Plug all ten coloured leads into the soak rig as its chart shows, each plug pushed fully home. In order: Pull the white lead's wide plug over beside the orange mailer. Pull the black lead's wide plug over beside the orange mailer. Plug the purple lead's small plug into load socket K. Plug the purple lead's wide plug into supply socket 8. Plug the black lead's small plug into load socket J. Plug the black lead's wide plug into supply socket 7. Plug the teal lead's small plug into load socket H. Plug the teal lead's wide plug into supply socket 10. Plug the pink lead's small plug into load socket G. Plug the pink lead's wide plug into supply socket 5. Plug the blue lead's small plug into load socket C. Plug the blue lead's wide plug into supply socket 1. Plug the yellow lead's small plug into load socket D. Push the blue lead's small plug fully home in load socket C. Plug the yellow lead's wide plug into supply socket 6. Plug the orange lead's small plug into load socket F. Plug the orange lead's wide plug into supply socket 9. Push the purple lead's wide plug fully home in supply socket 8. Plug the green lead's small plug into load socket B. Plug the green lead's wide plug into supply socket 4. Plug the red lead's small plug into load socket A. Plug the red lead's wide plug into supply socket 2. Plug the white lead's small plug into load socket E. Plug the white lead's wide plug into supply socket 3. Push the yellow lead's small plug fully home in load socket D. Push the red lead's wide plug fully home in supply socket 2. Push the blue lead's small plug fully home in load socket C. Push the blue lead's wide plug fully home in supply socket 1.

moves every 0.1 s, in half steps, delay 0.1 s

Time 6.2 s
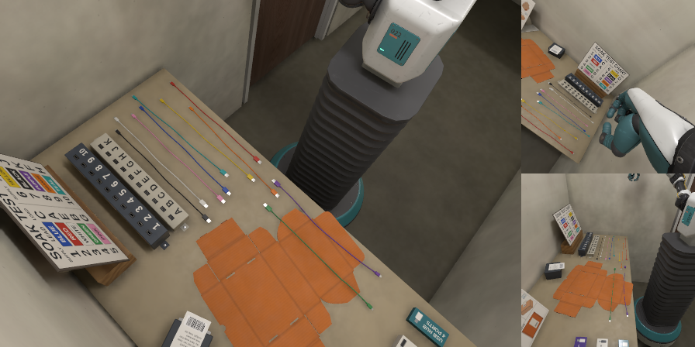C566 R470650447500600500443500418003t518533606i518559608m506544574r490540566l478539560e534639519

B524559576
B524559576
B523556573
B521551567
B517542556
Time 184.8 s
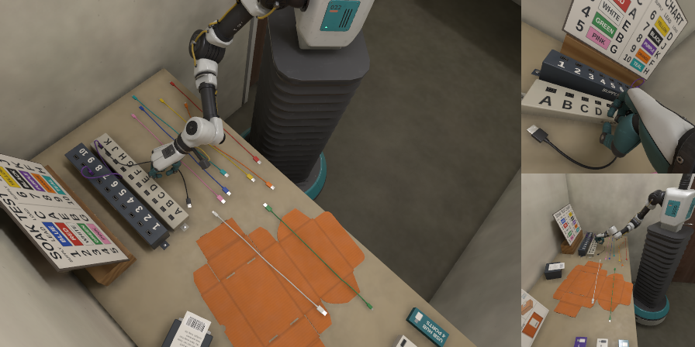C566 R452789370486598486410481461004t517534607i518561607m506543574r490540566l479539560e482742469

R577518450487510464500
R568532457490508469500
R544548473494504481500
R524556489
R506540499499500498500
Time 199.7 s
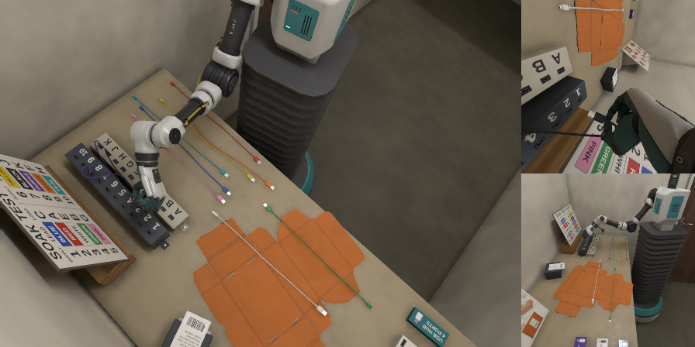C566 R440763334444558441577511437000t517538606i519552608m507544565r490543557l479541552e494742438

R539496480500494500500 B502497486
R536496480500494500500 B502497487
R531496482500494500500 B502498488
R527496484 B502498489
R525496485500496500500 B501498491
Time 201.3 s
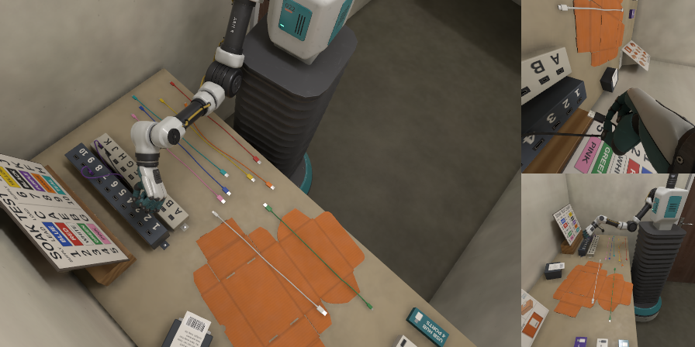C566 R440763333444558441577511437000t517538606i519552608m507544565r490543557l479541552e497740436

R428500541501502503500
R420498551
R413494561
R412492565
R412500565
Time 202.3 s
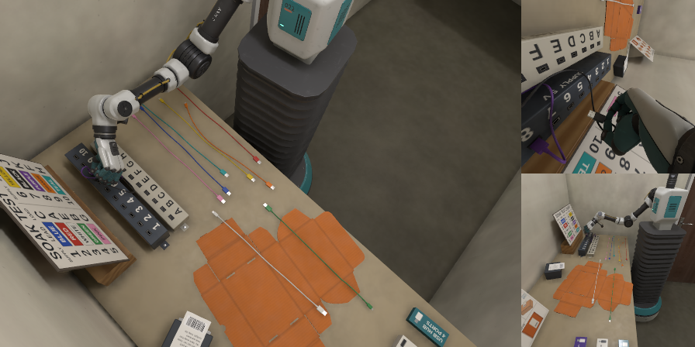C566 R405768356443558442577513437000t517538606i519552608m507544565r490543557l479541552e470738453

R474542515
R490536504
R498520499
R503508499
hold
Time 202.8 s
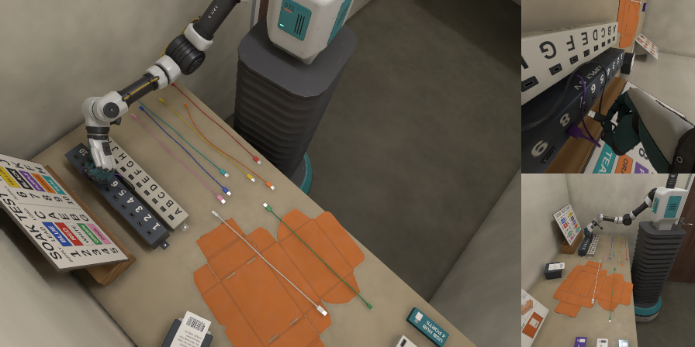C566 R398777360442558442576512436000t517538606i519552608m507544565r490543557l479541552e466735453

hold
R504496502
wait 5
R504494502
hold
hold
hold
R504500502500510504500
R504504502501518509500
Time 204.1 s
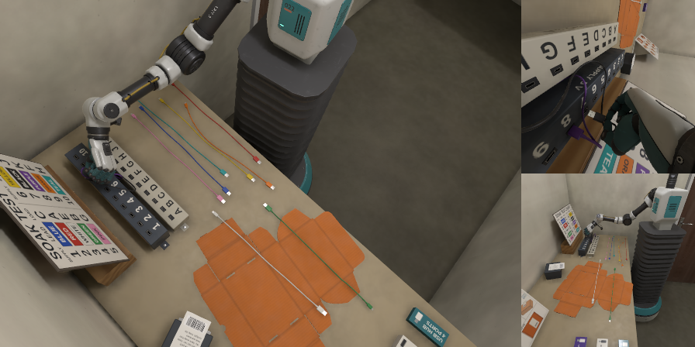C566 R398777360442558442576513436000t517538606i519552608m507544565r490543557l479541552e466735453

R506506500502524512500
R504502502502524512500
R503502499501518509500r500500501
R502502496
R500500494499502502500
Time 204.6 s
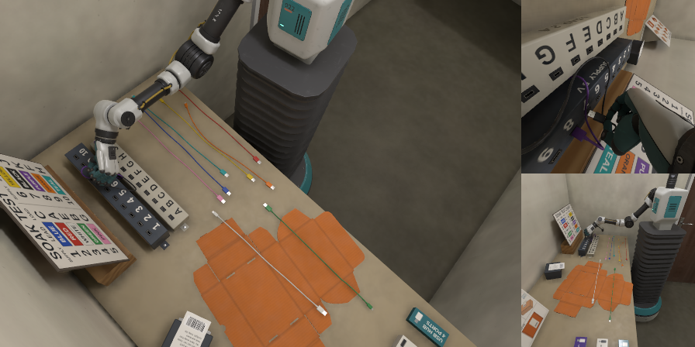C566 R398779361430554453564518425000t517538606i519552608m507544565r490543557l479541552e473740453

R500500494
R500500494
R505500493
Rr500500499
hold
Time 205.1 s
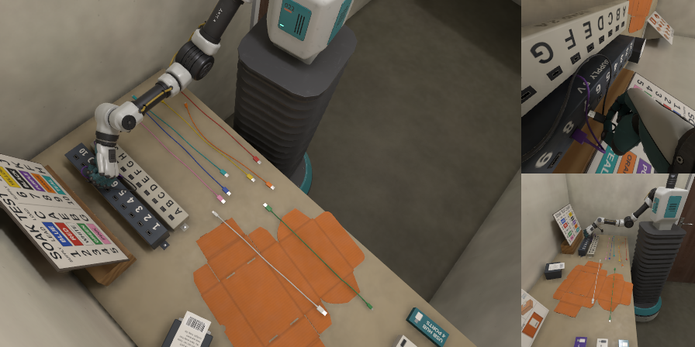C566 R398780359429553453563518425000t517538606i519552608m507544565r490543558l479541552e474739452

hold
R505496504492498508500
R509498508483494515500
R512500512477492518500
R512498514475492518500
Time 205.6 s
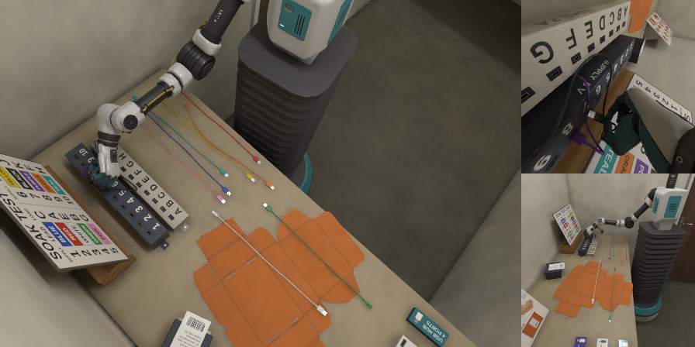C566 R398780359428548450564518425000t517538606i519552608m507544565r490543557l479541552e475741454

R507500514478490506500
R505502513483488495500r500500501
R502502516487486486500t501505498i501495497m500500501
R502504516487484484500m500500502r500499502l500499501
R500504515487484484500
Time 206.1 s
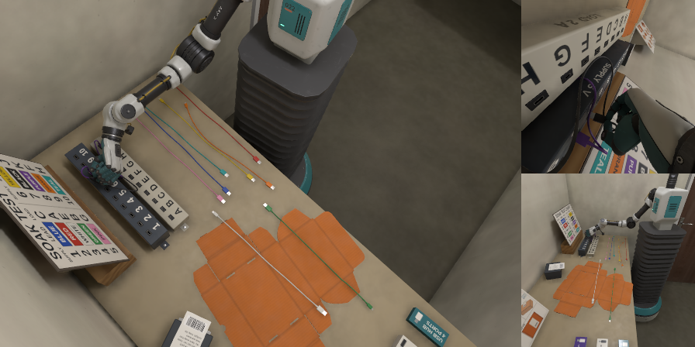C566 R400780361431537438569507428000t517538606i519552609m507544565r490542558l479541552e472743462

R498504510488486486500t501505497
R500504506493492491500t501506497i501494496
Ri501493496
R504500502t502507496m500500499r500501499
Rt502508496i502492495l500501499
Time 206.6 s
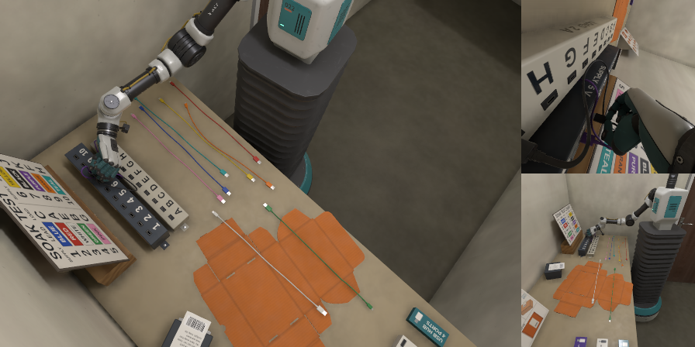C566 R399780363440538429575495434000t517538606i519552609m507544566r490542559l478540553e466739464

hold
Rt502509495i502491494m500500498r499501498l500501498
hold
hold
R501506503t502510495i502489493m500501499r500500499
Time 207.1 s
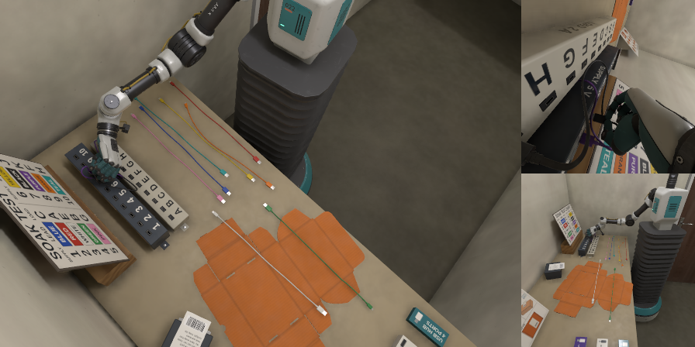C566 R400780363440538429575495434000t517539606i519553609m507544564r490543557l478541552e466739464

R503512503t503511494i503488492
R503518503t503512493
R504522506
R502526505
R501530507
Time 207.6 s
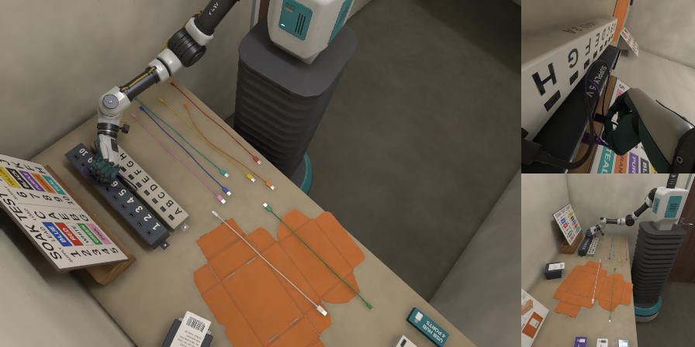C566 R399781363440537429575495434000t516539606i519553609m507545563r490543556l478541551e466739464

R502528505
R503528508
hold
hold
hold
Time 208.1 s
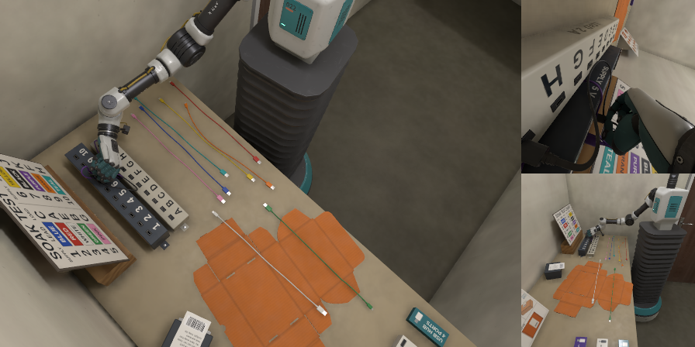C566 R399782363440536429575495434000t516539606i519553609m507545563r490543556l478541551e465738463

R504522506503500499500
R504514506500500500500
R502506505
R503500503
R503498503t502507495i502492494m500500502r500499502l501500501
Rt501499499i500501497m500499503r500497504l501498503
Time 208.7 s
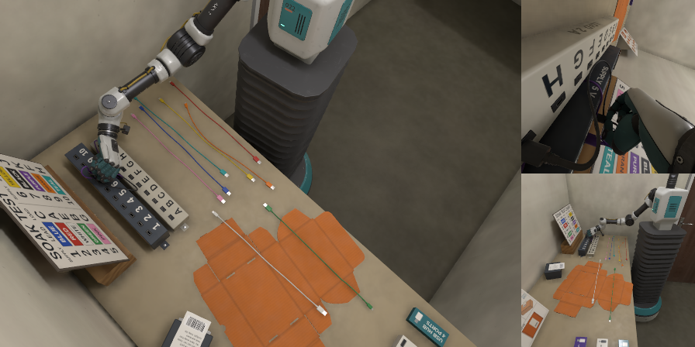C566 R399782363440536429575494434000t516539606i519553609m507545563r490543556l478541551e465739464

Rt501494500i499507499m500499509r500498506l501498507
Rt501493500i499508499
Rt500493502i499508501m499501505r500500503
Ri500503500m499500502r500500502l500500502
Rt500499501m500500502r500500502
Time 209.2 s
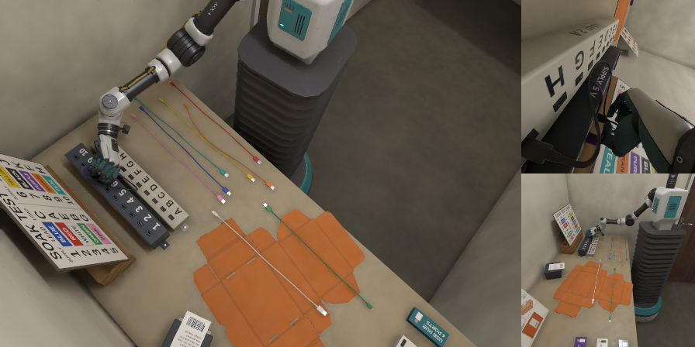C566 R399782364440536429575495434004t518533606i518561608m507544572r490541563l479539558e466739464

Ri500499500r500500502l500500501
R507490505r500500502
R511484511m500499501
R519476521
R525466528
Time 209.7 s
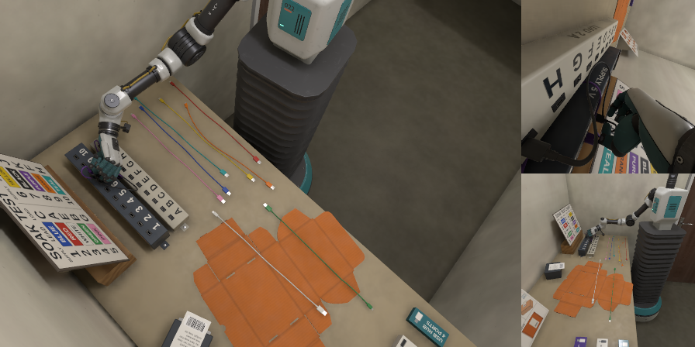C566 R400781365440536429575495434005t517532607i518561608m506544574r490540566l478539559e466740466

R528454531t500503499i500497499m500500499r500500499
R526444531t500500499i500499500m500501500r500500501
R524442525t500502499i500498499m500500499r500500499
R524448521t500499500i500501500m500500501r500500501
R518464514t500500501
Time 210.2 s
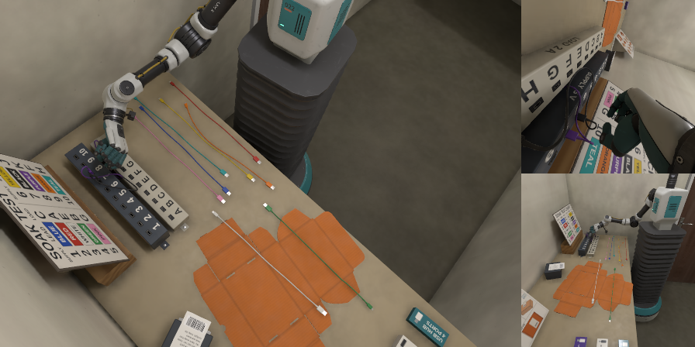C566 R405771372440537429575495434003t517534606i518560607m506543574r490540566l478539559e470744478

hold
hold
hold
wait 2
R501496498t500500499
hold
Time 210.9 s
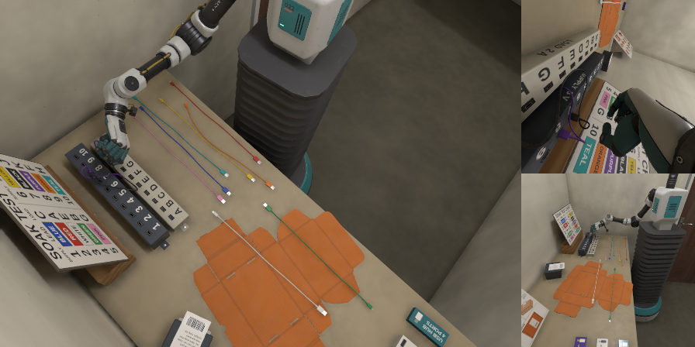C566 R407768373440536429575495434004t517533607i518561607m507543575r490540566l478539559e470745481

hold
hold
hold
B499502507
B496505519
B492509534
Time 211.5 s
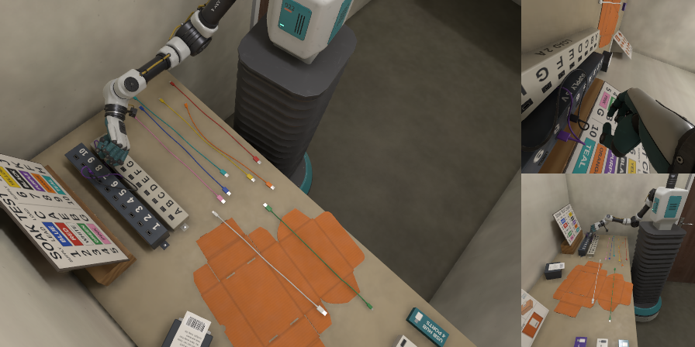C566 R408768371441536428576495435004t517533606i518561607m507543575r490540566l478539559e470745481

B489512547
B486514558
B484516568
B483518575
B482519578
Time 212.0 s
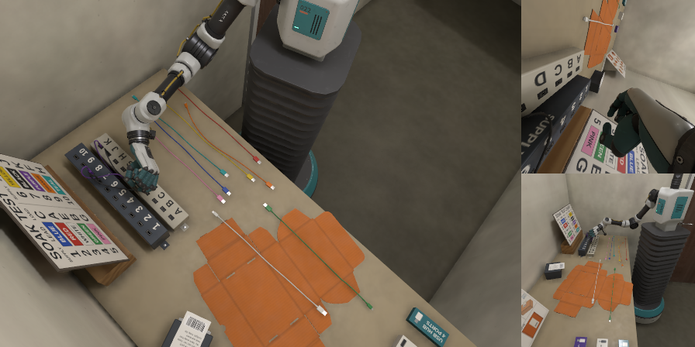C566 R438768347456536418587495451004t517533606i518561607m507543575r490540566l478539559e476745468

B481520579
B481519578
B483518575
B485516566
B487514557
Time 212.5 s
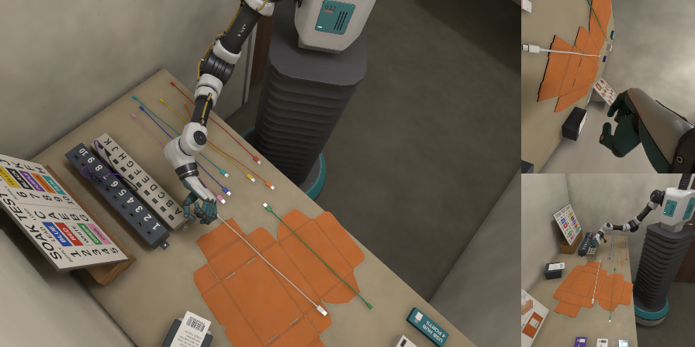C566 R486767323480536409597495476004t517533606i518561607m507543575r490540566l478539559e490745450

B489511545
B493508532
B496505519
hold
hold
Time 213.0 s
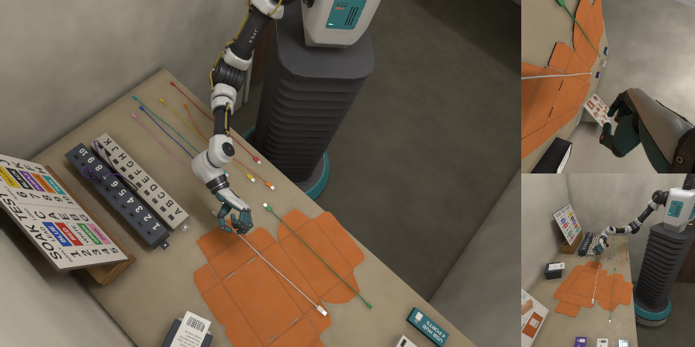C566 R509767317491536407599495488004t517533606i518561607m507543575r490540566l478539559e499745443

hold
R480508517507496507500 B500500500
R459520536516492514500
R434532556522490519500
R423534565525488520500
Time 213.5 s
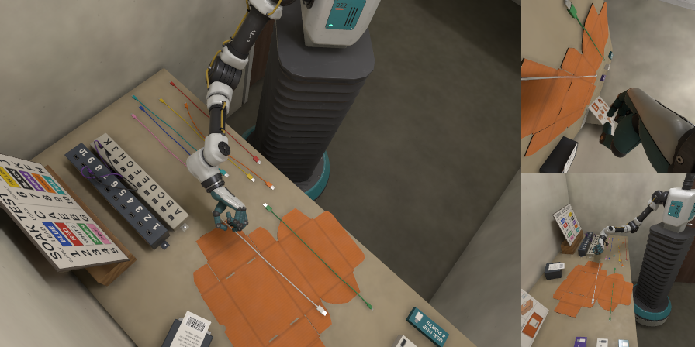C566 R504771321492541409600501491004t517533606i518561607m507543575r490540566l478539559e497744444

R414532574528486522500
R411526576529486524500
R415526578531486523500
R416526580530488521500
R418526583530488521500
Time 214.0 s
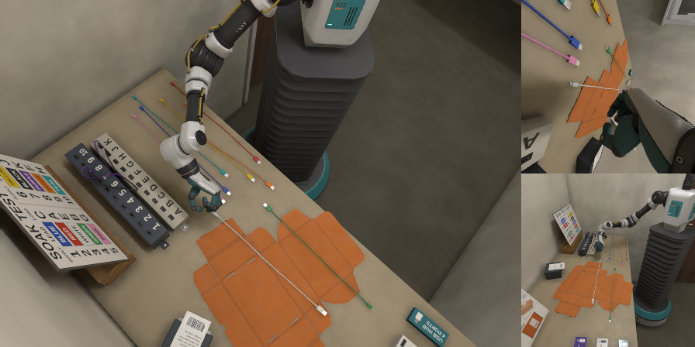C566 R484779339492559420598519504004t517533606i518561607m507543575r490540566l478539559e481736451

R422526585529488519500
R425526588531488518500
R426526589530488517500
R427524594530488517500
R430522594530486517500
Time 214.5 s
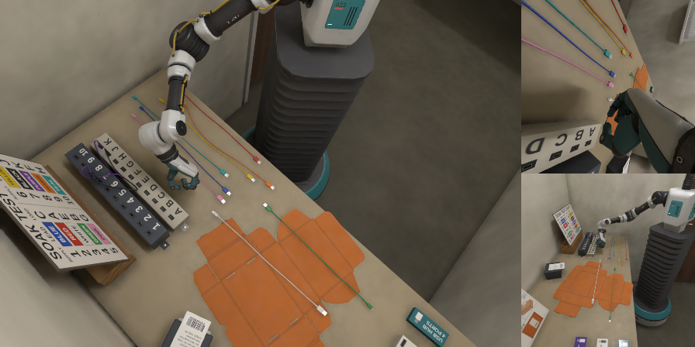C566 R465787359489575435593531519004t517533606i518561607m507543575r490540566l478539559e470726458

R431518596531486516500
R434516597530486514500
R436514597529488512500
R437512602529488512500
R438508604531488511500
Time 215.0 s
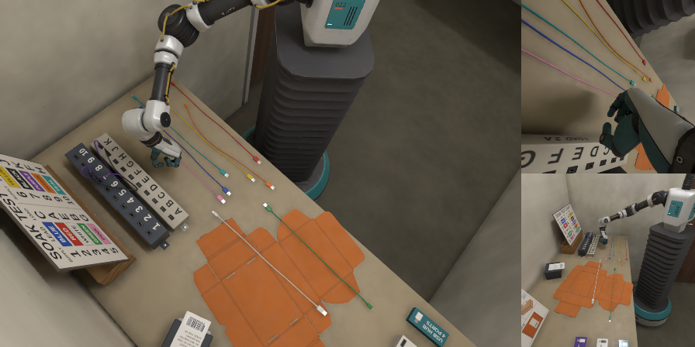C566 R449792382486587452586534537004t517533606i518561607m507543575r490540566l478539559e462716464

R440504602531486511500
R442502603531486508500
R442498603531486508500
R444494606533486507500
R447492607534488509500
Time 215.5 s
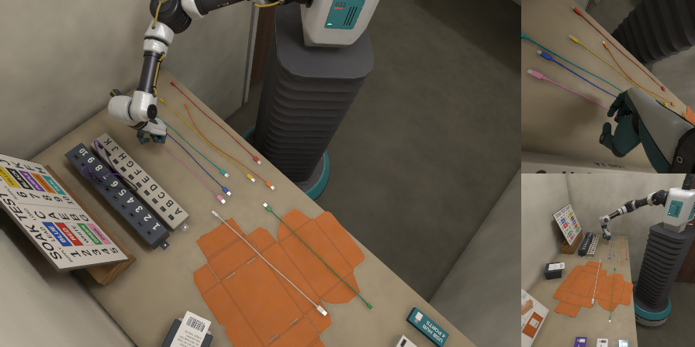C566 R434794407483595473579530554004t517533606i518561607m507543575r490540566l478539559e458707468

R449490610536488508500
R451490609536488508500
R458490610535486506500
R460490613535486506500
R463488613537488505500
